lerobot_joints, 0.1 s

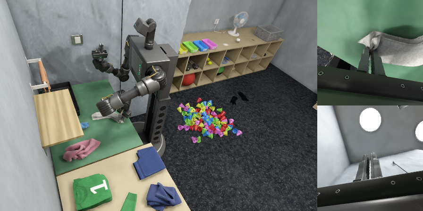R joints 5 9 -4 132 -12 48 -97, 342 -196 1291, -11 29 95, -99 -10 -8, 6. L joints 71 7 -128 128 -65 -46 -117, 256 110 775, 7 -10 -99, 58 -80 12, 7. Torso joints 783. Base. Camera 602 1188 2058, -38 -62 -69, -91 39 15
{"right_j1.pos": 4.9, "right_j2.pos": 9.1, "right_j3.pos": -3.9, "right_j4.pos": 131.9, "right_j5.pos": -12.0, "right_j6.pos": 48.5, "right_j7.pos": -97.4, "right_grip.pos": 5, "left_j1.pos": 71.0, "left_j2.pos": 6.9, "left_j3.pos": -128.2, "left_j4.pos": 128.3, "left_j5.pos": -64.5, "left_j6.pos": -45.5, "left_j7.pos": -116.5, "left_grip.pos": 6, "t1.pos": 783.2, "forward.pos": 0.0, "left.pos": 0.0, "turn_left.pos": 0.0}

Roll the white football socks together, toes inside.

{"right_j1.pos": 4.9, "right_j2.pos": 9.1, "right_j3.pos": -3.9, "right_j4.pos": 131.8, "right_j5.pos": -12.0, "right_j6.pos": 48.5, "right_j7.pos": -97.3, "right_grip.pos": 7, "left_j1.pos": 70.7, "left_j2.pos": 7.2, "left_j3.pos": -128.2, "left_j4.pos": 128.5, "left_j5.pos": -64.1, "left_j6.pos": -46.9, "left_j7.pos": -117.2, "left_grip.pos": 6, "t1.pos": 783.1, "forward.pos": 0.0, "left.pos": 0.0, "turn_left.pos": 0.0}
